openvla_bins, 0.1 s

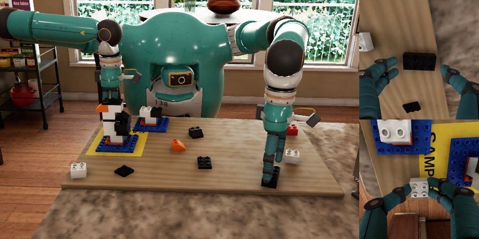R -188 -11 1052, -1 93 37, -4 37 -93, 26, tips 0 -21 145, 12 22 146, -12 22 146. L 197 98 792, -2 92 39, -36 35 -86, 75, tips 0 47 145, 12 -46 147, -12 -45 147. Base. Camera 438, 1 -93 -38

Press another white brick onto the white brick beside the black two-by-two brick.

139 115 126 128 131 129 22 128 128 128 128 128 128 128 128 128 128 128 128 128 128 128 151 128 128 128 128 128 128 128 128 128 128 128 128
